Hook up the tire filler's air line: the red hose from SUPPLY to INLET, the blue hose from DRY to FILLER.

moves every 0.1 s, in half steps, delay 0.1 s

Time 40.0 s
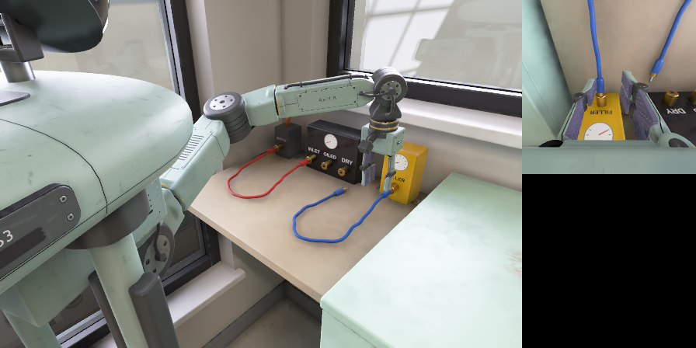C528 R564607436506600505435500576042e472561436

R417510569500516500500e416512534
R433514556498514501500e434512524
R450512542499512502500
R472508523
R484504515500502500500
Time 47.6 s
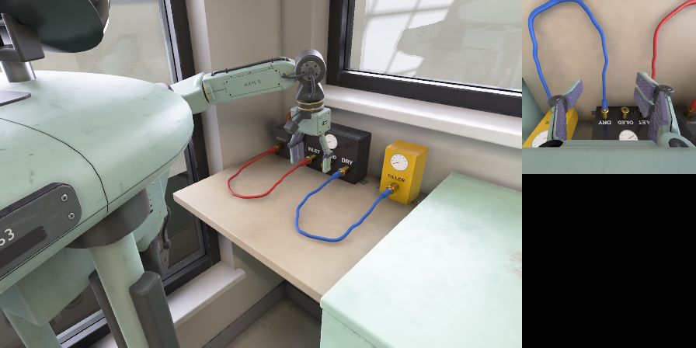C528 R527597445505600505431500572085e436557441

done
